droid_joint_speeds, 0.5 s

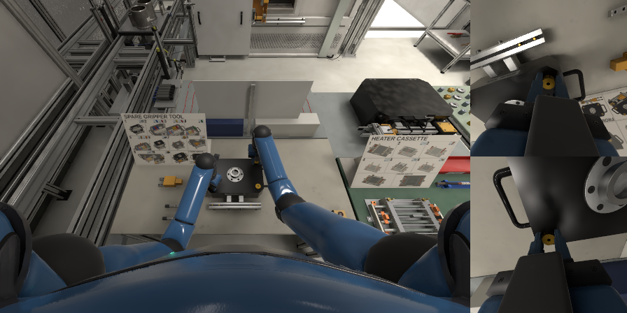R joints -12 24 71 0 -95 -167, 568 -111 108, 0 0 -100, 1 100 0, 25. L joints -17 2 100 0 -103 167, 432 110 107, 0 1 -100, 49 87 0, 25. Torso joints 845. Base. Head 0 58. Camera 99 0 906, 53 0 -85, 0 -100 0

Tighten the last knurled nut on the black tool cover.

[0.00, 0.00, 0.00, 0.00, -0.01, 1.64, 0.88, 0.00, -0.01, 0.01, 0.00, 0.01, -1.64, 0.88, 0.000, 0.000, 0.000, 0.000, 0.00, 0.00]
